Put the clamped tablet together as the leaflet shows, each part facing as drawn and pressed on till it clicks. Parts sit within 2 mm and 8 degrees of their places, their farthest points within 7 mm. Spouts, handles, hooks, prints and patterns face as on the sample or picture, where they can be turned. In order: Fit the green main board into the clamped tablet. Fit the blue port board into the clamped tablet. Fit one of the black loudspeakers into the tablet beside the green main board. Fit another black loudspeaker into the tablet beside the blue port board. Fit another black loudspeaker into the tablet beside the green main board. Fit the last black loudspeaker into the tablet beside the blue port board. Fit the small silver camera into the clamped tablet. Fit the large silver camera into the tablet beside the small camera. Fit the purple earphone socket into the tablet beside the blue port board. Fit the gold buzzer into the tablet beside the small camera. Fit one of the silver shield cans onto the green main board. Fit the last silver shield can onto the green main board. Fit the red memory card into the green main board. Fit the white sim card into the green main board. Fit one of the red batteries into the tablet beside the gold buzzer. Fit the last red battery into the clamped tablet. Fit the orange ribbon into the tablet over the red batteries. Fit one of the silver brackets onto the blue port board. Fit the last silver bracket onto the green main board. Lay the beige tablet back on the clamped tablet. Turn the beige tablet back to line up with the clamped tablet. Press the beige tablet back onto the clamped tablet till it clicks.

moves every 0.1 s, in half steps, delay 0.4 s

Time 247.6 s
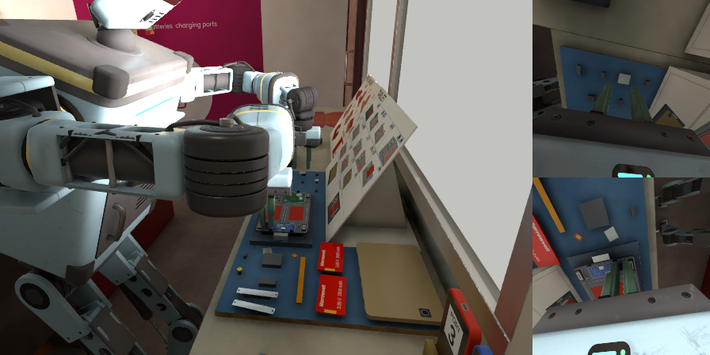C523 R497601419500600500401500515008e488535342 L525604506499600501598501480031e474539562

R498506502
R498510502
R498508502
R500504500500500500505
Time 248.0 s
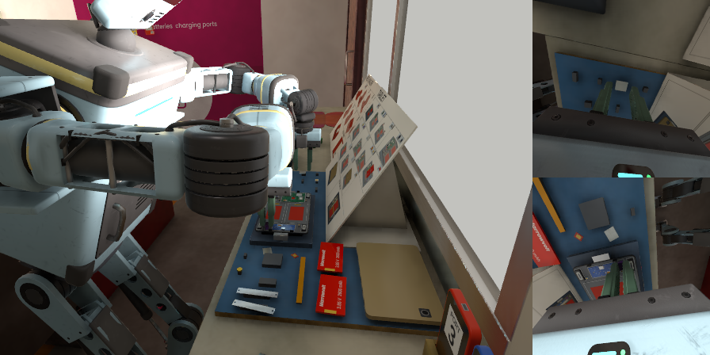C523 R497601419501600500401500515008e488535342 L526606508500600501598500480031e473539562

hold
hold
hold
hold
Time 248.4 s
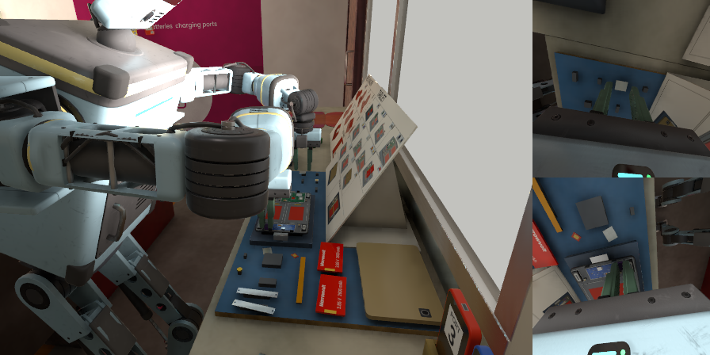C523 R497602419501600500401501515008e488536343 L526606508500600501598500480031e473539562

R500496500
R498492500
R494494499
R492498499
hold
R498500500
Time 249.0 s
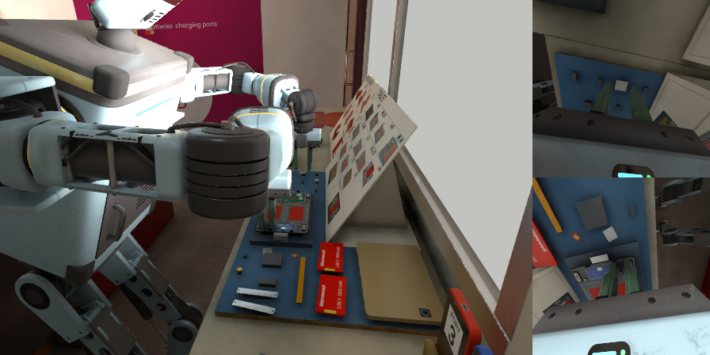C523 R497602419500600500401500515013e488536343 L526606508500600501598500480031e473539562

R500500500500500500487
hold
hold
hold
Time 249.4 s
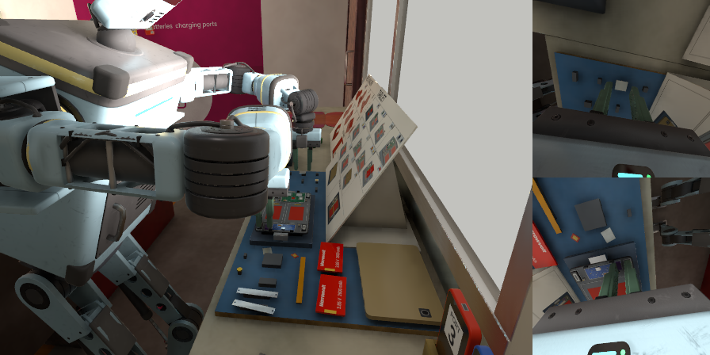C523 R496601419501600500401500515013e488535342 L526606508500600501598500480031e473539562

hold
R498508502
R498516502
R500522500
R500530500e502510504
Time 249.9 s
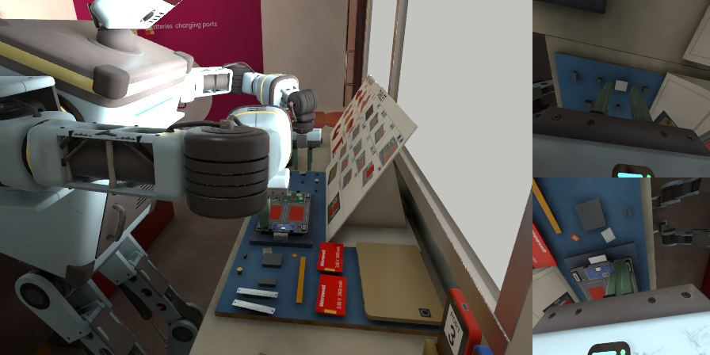C523 R496601419501600500401500515000e488535342 L526606508500600501598500480031e473539562

R500532498
hold
hold
R500508500
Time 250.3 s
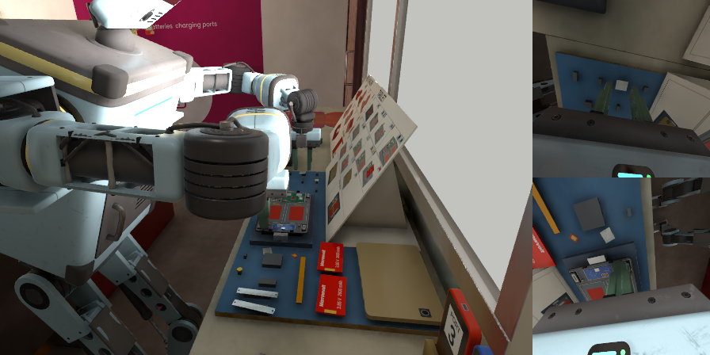C523 R496602419501600500401501515000e488536343 L526606508500600501598500480031e473539562

R498488498
R495476489500490500500
R489472475500478500520
R476484447500464500500
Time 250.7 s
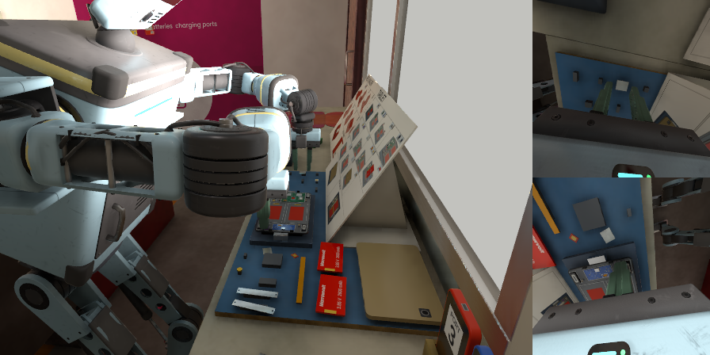C523 R496602419501600500401501515000e488535343 L526606508500600501598500480031e473539562

R468494424500452500500
R463504413500446500500
R463514415500444500500e454496422
R466524426500446502500
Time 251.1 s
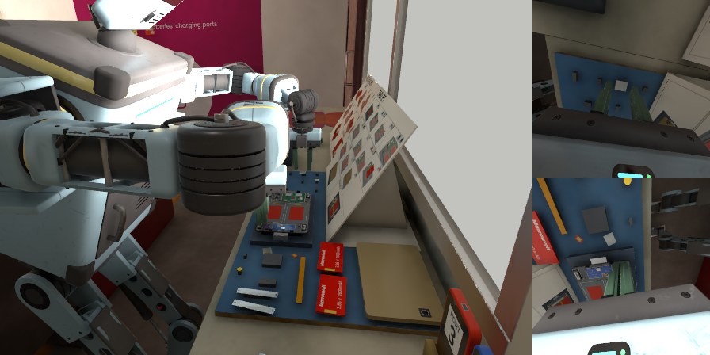C523 R494598415501600500400501504009e487533340 L526606508500600501598500480031e473539563

R473528439500448500500
R480528460500460500500
R490522479500476502500
R499512494498488502500 L500500500
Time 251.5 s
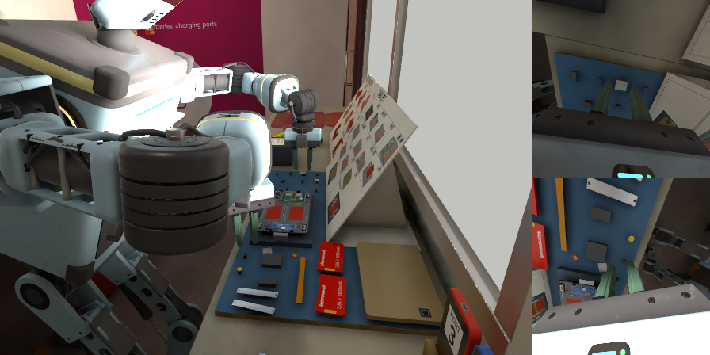C523 R486600397501600500407501464020e478532323 L526606508500600501598500480031e473539563

hold
R500500500
hold
hold
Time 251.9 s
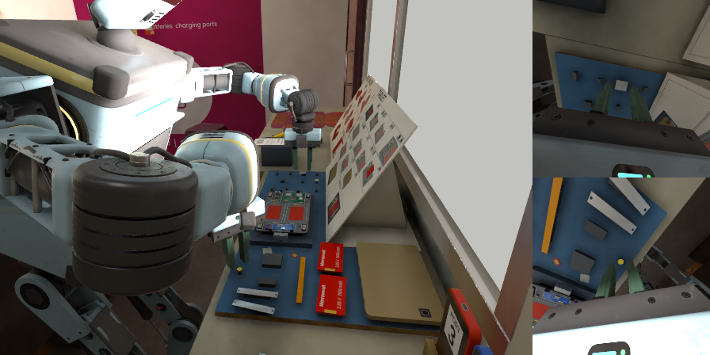C523 R483605389500600500419500441020e472534314 L526606508500600501598500480031e473539562

hold
R500508500
R500516500
R500514500
R500508500
R500504502
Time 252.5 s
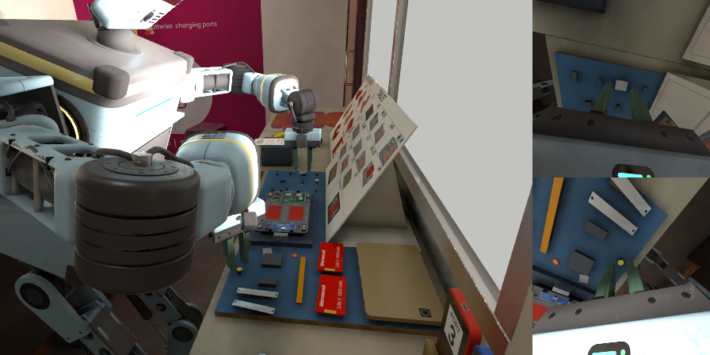C523 R483605389500600500419500441020e472534314 L526606508500600501598500480031e473539562

hold
hold
hold
R500500500500500498480
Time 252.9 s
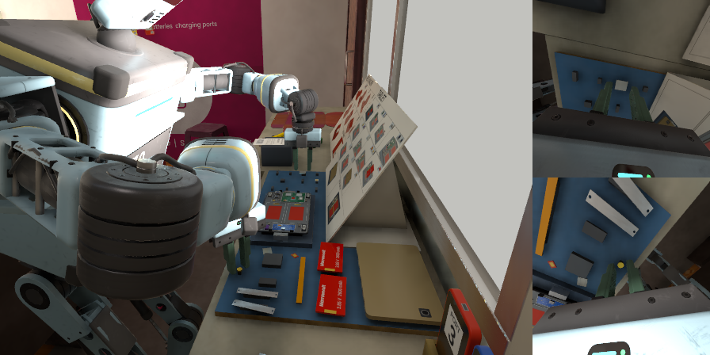C523 R483608389500600500419500441020e472536314 L526606508500600501598500480031e473539562

hold
hold
hold
R500496500
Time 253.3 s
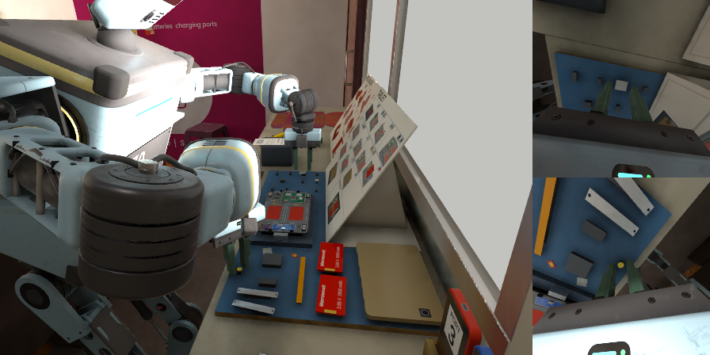C523 R483608390500600500419500441019e472536314 L526606508500600501598500480031e473539562

R500490500
R503482506500496500500
R506474519500486502500
R513468546500470502500
R523466579500452500500e550476572
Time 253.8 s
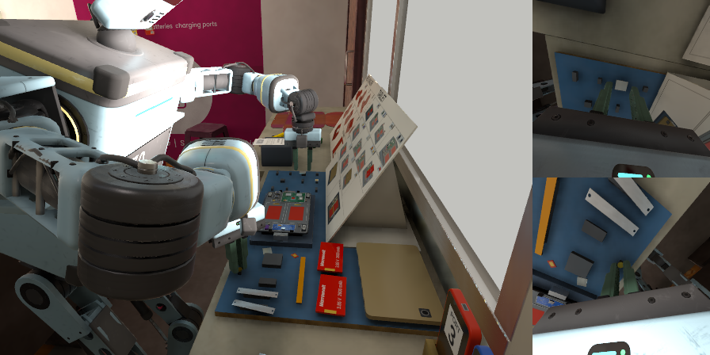C523 R483608390501600500419501441009e472536314 L526606508500600501598500480031e473539562

R531472602500442500500e558478593
R532478610500440500500e553486602
R532486610502442500500e545494606
R532490610502442500500 Le502496498
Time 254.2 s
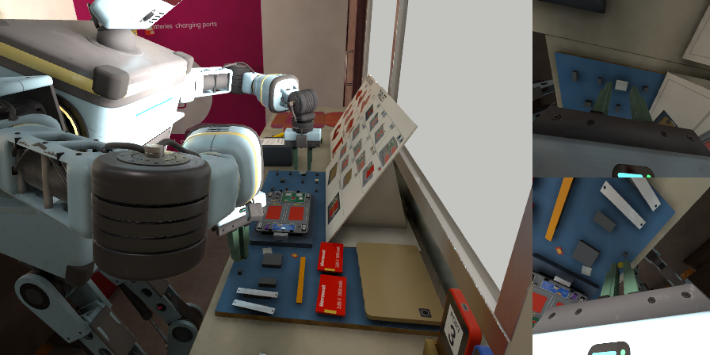C523 R484602394500600500427500432009e476533319 L526606508500600501598500480031e473539562

R532494610500440498500
R532498610500440498500
R531508604502440500500
R528514594502440500500
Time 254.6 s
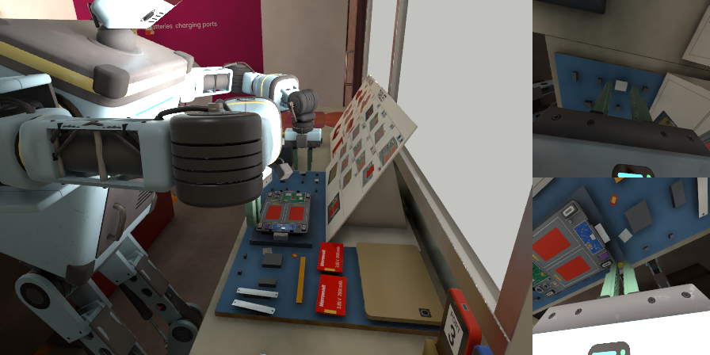C523 R491597418500600500463500407009e487530341 L526606508500600501598500480031e473539562

R522520571502450498500
R513522542500466498500
R506518517500480498500
hold
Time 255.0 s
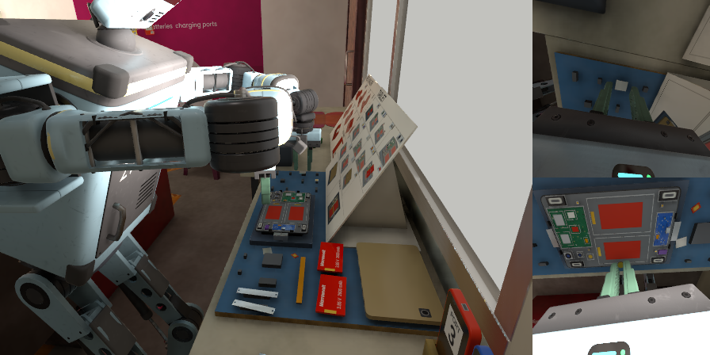C523 R497597439500600499502499400009e492531365 L526606508500600501598500480031e473538562

R502502500
hold
hold
R500504500
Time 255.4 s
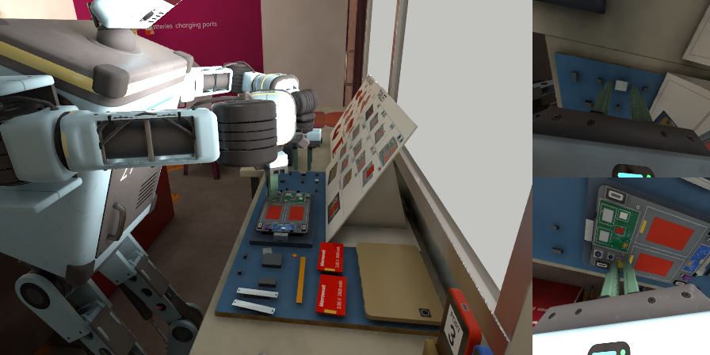C523 R501601452501600499536499407009e491534376 L526606508500600501598500480031e473538562

R498508502
R500510502
R500512500
R500514500
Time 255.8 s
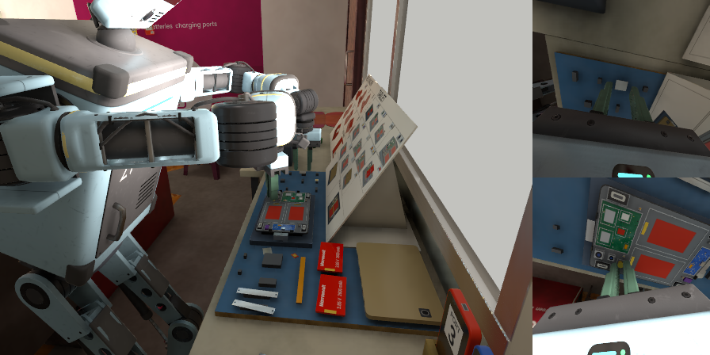C523 R501601452501600500536499407009e491535376 L526606508500600501598500480031e473538562

R500518500
R500524500
R500530500500500502500
hold
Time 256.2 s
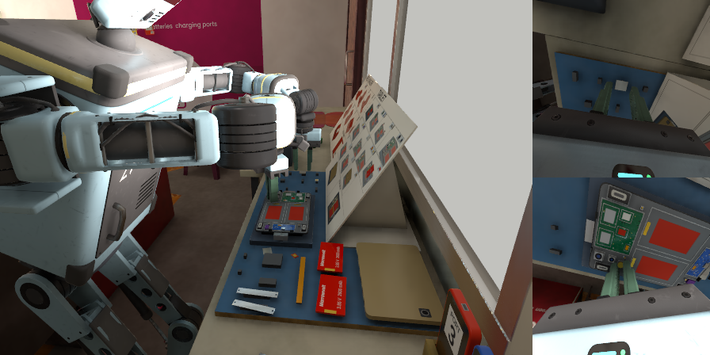C523 R501603453501600500536499407009e491536377 L526606508500600501598500480031e473538562

hold
R500516500
R500504500500500502510
R500502500500500502505
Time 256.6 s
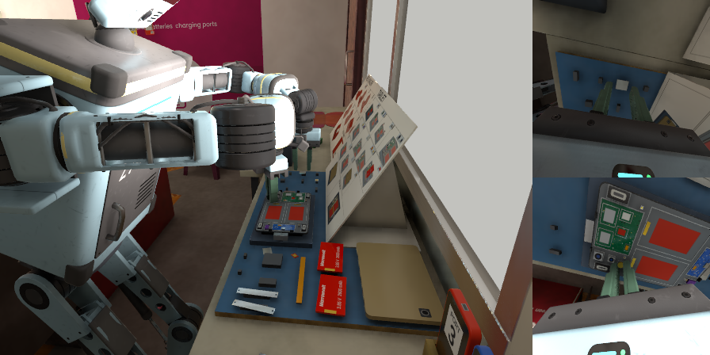C523 R501603453501600500536499407009e491536377 L526606508500600501598500480031e473538562

R498500502
R500492502
R500484500500502500500
R499480492500512500500
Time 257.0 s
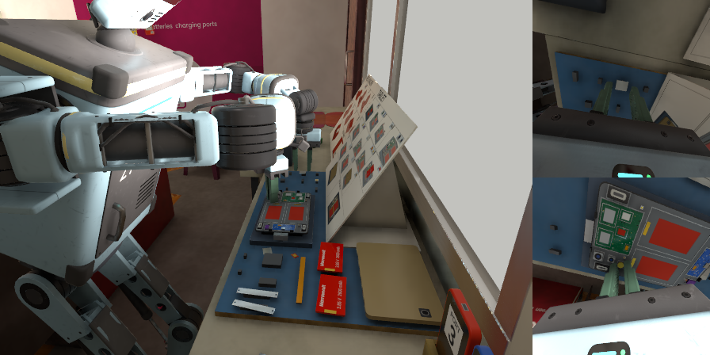C523 R501603452500600500536499407018e491536376 L526606508500600501598501480031e473539562

R498480480500526500515
R497480457500546500500
R495482439500564500500
R494488429500570500500
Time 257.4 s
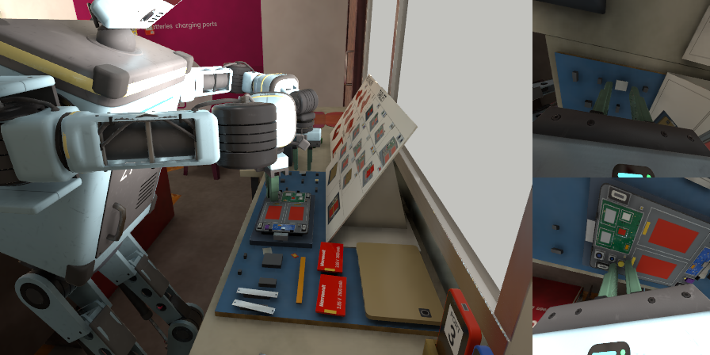C523 R501601453500600500535500406014e491535376 L526606508500600501598500480031e473538562

R494492427500570500500
R494498427500572500500
R494502427500572500500
R494506427500572502500e485494432
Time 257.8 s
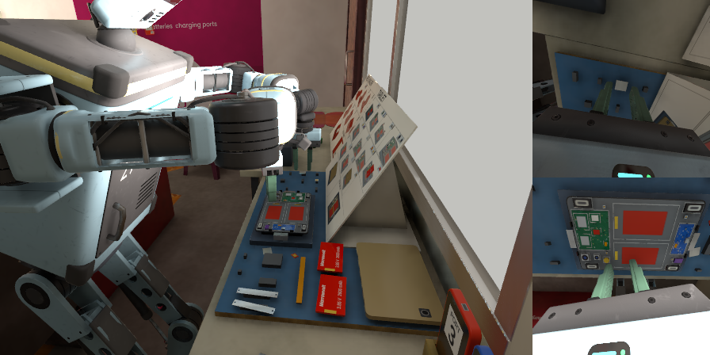C523 R500597444500600500503500400029e492532367 L526606508500600501598500480031e473538562

R494510429500572502500
R494516431500572500500
R493522433498570500500
R494530443498570500500
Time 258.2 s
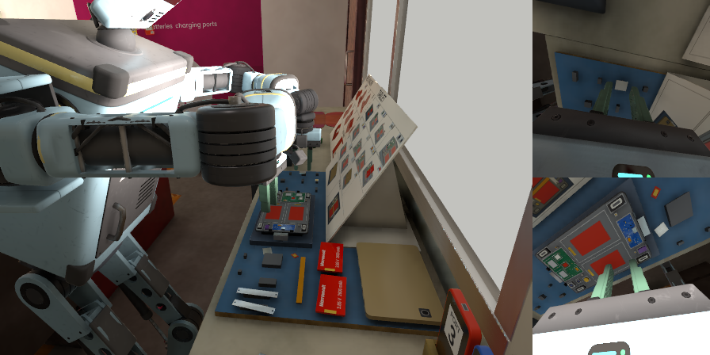C523 R499596428501600500451501413029e490531351 L526606508500600501598500480031e473538562

R497536457500568500500
R499532476500552500500
R499522490500532500500
R500510498500514500500
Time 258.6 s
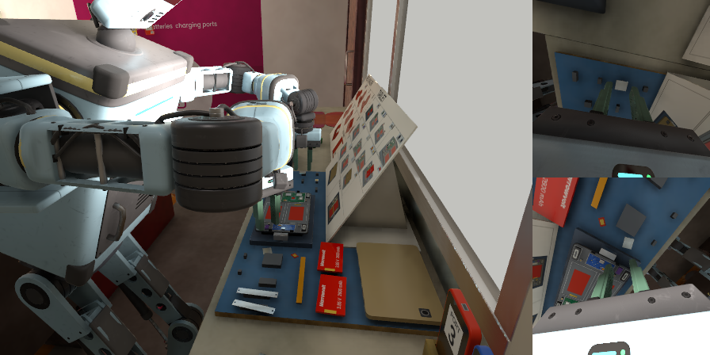C523 R498600413501600500413501450029e486531337 L526606508500600501598500480031e473538562

R500502500500504500500
R500500500
hold
R500502500
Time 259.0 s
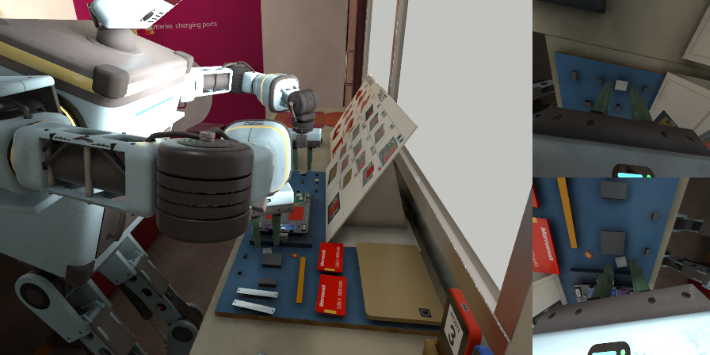C523 R497606407501600500401501485029e483536331 L526606508500600501598500480031e473538562

R500510500
R500520502e503504506
R500520502
R500512500
R500506500
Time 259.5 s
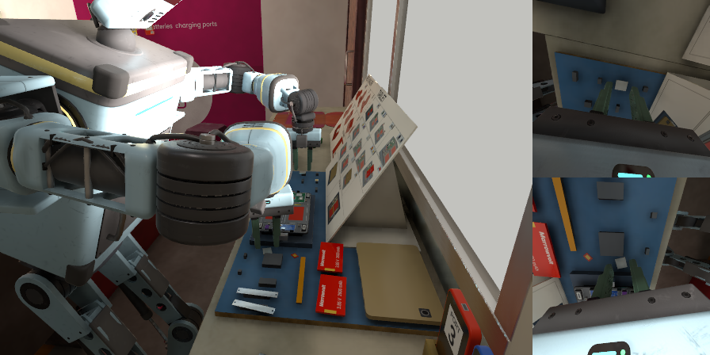C523 R497606406501600500401501489029e483536331 L526606508500600501598500480031e473538562

hold
hold
hold
R500500500500500500487
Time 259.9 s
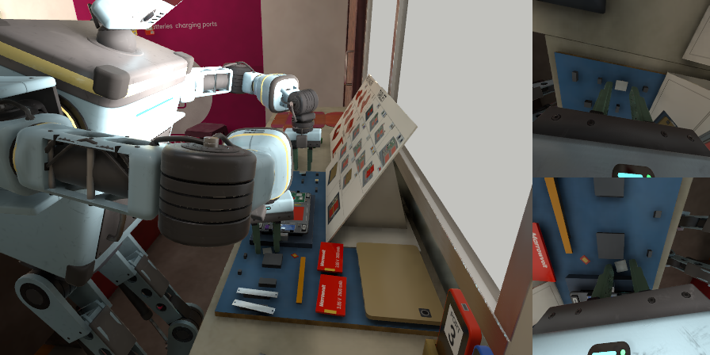C523 R497610407501600500401501489029e483537332 L526606508500600501598500480031e473539562

hold
hold
hold
R500492500
R500480500500500500497
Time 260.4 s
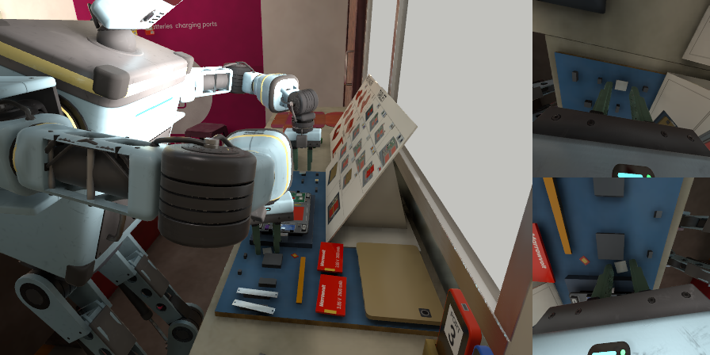C523 R497610407501600500401501489025e483537332 L526606508500600501598500480031e473539562

R502468502500494500500
R501462508500484502500
R509456529500470500500
R518452558500454500500
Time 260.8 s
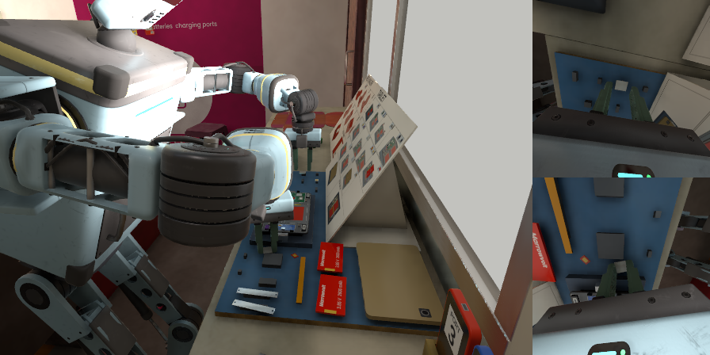C523 R497609407501600500401501489018e483537332 L526606508500600501598500480031e473539562

R523458583500444500500
R526472595500440500500
R529484600500440500500
R529492600500440500500
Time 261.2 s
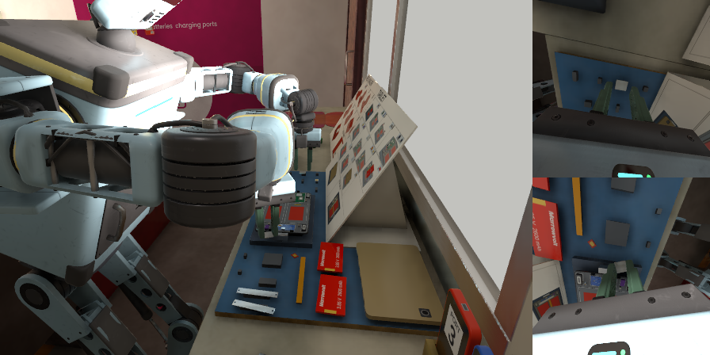C523 R498600411501600500404501472018e484533334 L526606508500600501598500480031e473539562

R527500600500440500500
R527508600500440498500
R528516594500440498500
R525522583502440500500
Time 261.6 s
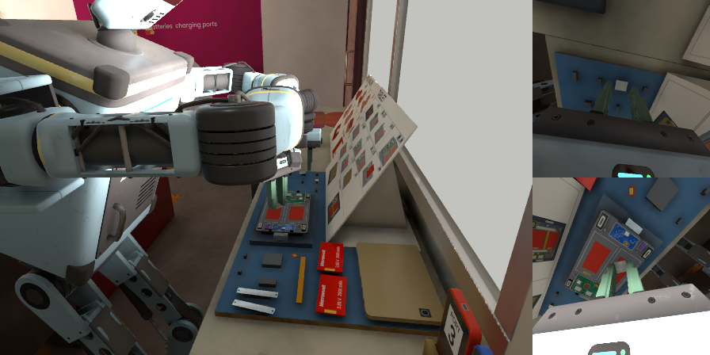C523 R504595432500600500426500433018e490530353 L526606508500600501598500480031e473539562

R519524563502450500500
R512524536500466498500
R506518515500482498500
hold
